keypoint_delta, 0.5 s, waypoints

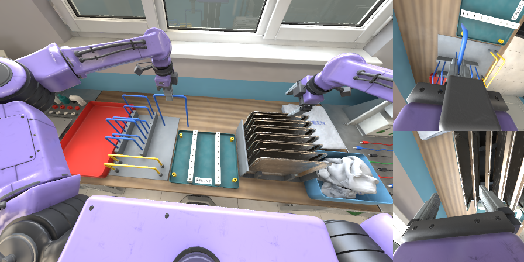R 410 416 400, 3 95 31, -9 31 -95, 94. L -118 409 433, 0 100 0, -9 0 -100, 8. Base. Head 5 58. Camera 1530, 0 85 53, 100 0 0

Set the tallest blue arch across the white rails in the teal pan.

R500500500500499500500499500 L675511462502499509501499493 B500500500
